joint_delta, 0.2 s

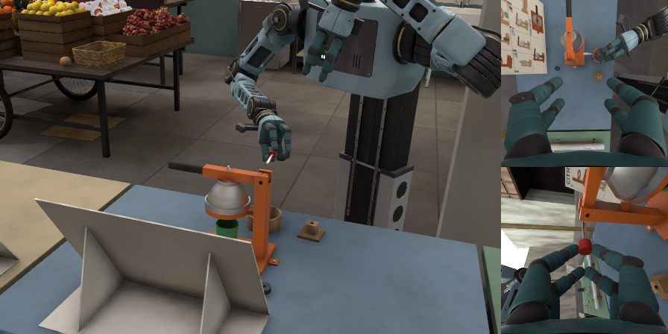R joints 2 47 -52 130 -163 12 6, 362 28 236, 50 85 -19, -1 -21 -98, 14, tips 19 -14 130, 19 16 131, -19 7 128, -19 -7 128. L joints 88 52 -51 122 -73 105 -77, 378 142 470, 13 -26 -95, -87 -49 1, 61, tips 19 39 131, 19 -38 131, -19 -39 131, -19 39 131. Torso joints 834. Base. Camera 1237 859 719, -63 -67 -40, -74 67 3

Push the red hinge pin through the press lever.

R444414531456468535268486t500507497i500488496m500497499r500503499 L501499499498499501500501t500500500i500500500m500499500r500500500 B500500500
